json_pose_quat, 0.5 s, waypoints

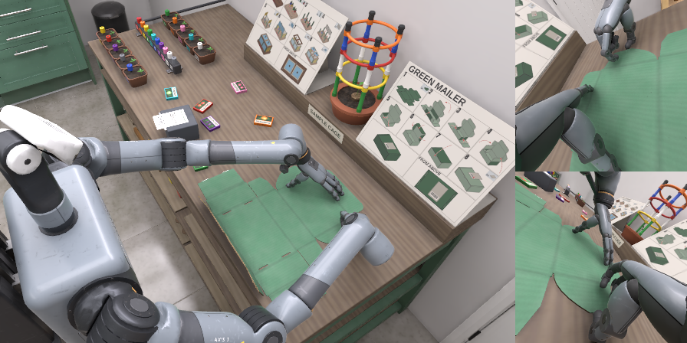R 718 -136 806, 10 17 -98, 51 84 20, 25, tips 16 17 109, 26 73 108, 6 44 75, -13 40 67. L 716 63 803, -9 9 -99, -71 69 13, 96, tips 16 19 120, 33 -143 96, 6 -155 98, -22 -143 98. Base. Camera 144 -531 1819, 35 56 -75, 86 -51 2
{"right": {"position": [0.718, -0.136, 0.806], "rotation": [0.026, 0.266, 0.959, 0.098], "gripper": 0.025, "thumb": [0.016, 0.017, 0.109], "index": [0.026, 0.073, 0.108], "middle": [0.006, 0.044, 0.075], "ring": [-0.013, 0.040, 0.067]}, "left": {"position": [0.716, 0.063, 0.803], "rotation": [0.026, 0.388, -0.919, -0.059], "gripper": 0.096, "thumb": [0.016, 0.019, 0.120], "index": [0.033, -0.143, 0.096], "middle": [0.006, -0.155, 0.098], "ring": [-0.022, -0.143, 0.098]}, "base": [0.000, 0.000, 0.000]}

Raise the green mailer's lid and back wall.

{"right": {"position": [0.719, -0.130, 0.818], "rotation": [0.034, 0.266, 0.954, 0.135], "gripper": 0.011, "thumb": [0.020, 0.022, 0.107], "ring": [-0.013, 0.040, 0.066]}, "left": {"position": [0.713, 0.065, 0.790], "rotation": [0.036, 0.386, -0.919, -0.069], "thumb": [0.018, 0.014, 0.122], "index": [0.033, -0.142, 0.097], "middle": [0.006, -0.148, 0.106]}}
